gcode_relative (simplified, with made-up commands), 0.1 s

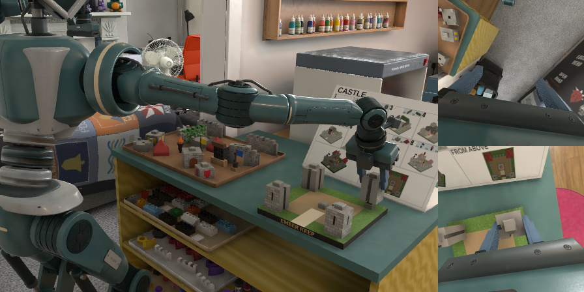R 239 -827 892, 38 -15 -91, -35 -94 0, 44. L 478 233 1102, 0 0 -100, 0 100 0, 110. Base. Camera -820 -830 1322, 88 35 -33, 38 -93 2

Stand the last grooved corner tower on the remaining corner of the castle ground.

T1 G91 G1 X-0.4 Y0.1 Z-2.3 A0.1 B-0.3 C-0.2 S36.7
